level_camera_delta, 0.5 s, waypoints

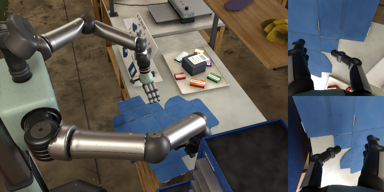R 197 1162 765, -12 96 26, -41 -28 87, 63, tips 0 4 137, 23 84 142, 0 84 142, -23 84 142. L 16 1160 1142, 12 96 -26, -42 28 86, 63, tips 0 -4 137, 23 -84 142, 0 -85 141, -23 -84 141. Base. Camera 1225, 0 72 70, 100 1 0

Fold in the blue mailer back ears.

R516548501507500503501i500500500m500500500r500500500 L509548513492500497499i500499499m500499500r500500500 B500500500
